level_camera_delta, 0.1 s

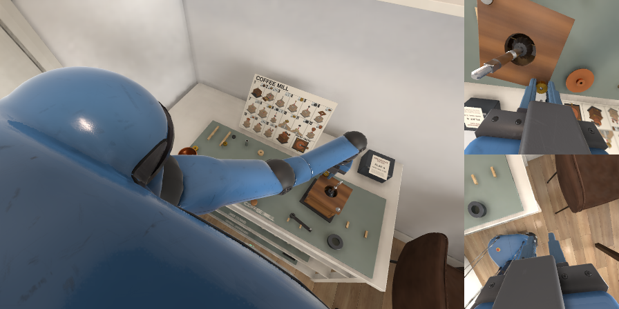R 525 709 -94, 16 97 20, 79 0 -61, 28. L 401 749 388, -1 100 0, -84 -1 55, 23. Base. Camera 882, 0 84 54, 100 0 0

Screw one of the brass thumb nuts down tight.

R500500500 L500500500500528500486 B500500500
